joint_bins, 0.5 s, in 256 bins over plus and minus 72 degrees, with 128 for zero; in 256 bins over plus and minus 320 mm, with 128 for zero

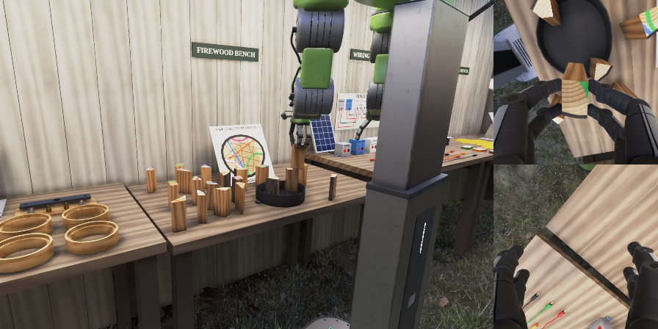R joints 62 -15 77 51 119 149 21, 276 -570 251, 0 0 -100, 81 58 0, 126, tips 18 -74 147, 18 74 147, -18 74 147, -18 -74 147. L joints -48 9 58 42 125 141 -34, 412 -170 242, -1 1 -100, 90 -45 -2, 26, tips 19 20 146, 18 -22 146, -18 -23 146, -18 21 146. Torso joints 802. Base. Camera -432 888 484, 72 -65 -25, -66 -75 2

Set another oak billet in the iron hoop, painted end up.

128 128 128 128 128 128 128 255 128 128 128 128 128 128 128 128 128 128 128 128 127 130 125 128 130 125 130 23 128 128 128 128 128 128 128 128 128 128 128 128 128 128 128 128
